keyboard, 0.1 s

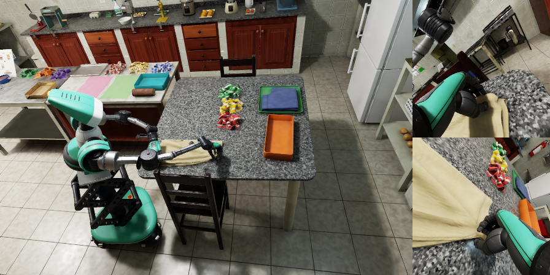R -110 1297 1216, 13 98 -14, 35 9 93, 17, tips 15 31 125, 21 64 125, 4 62 125, -13 63 122, -27 65 109. L -507 1294 1208, 7 94 -34, -17 34 92, 16, tips 15 -32 124, 21 -62 125, 4 -62 125, -13 -63 122, -27 -65 110. Base. Camera 2109, -9 68 73, 99 13 0

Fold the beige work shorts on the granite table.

R> z6 L> z4
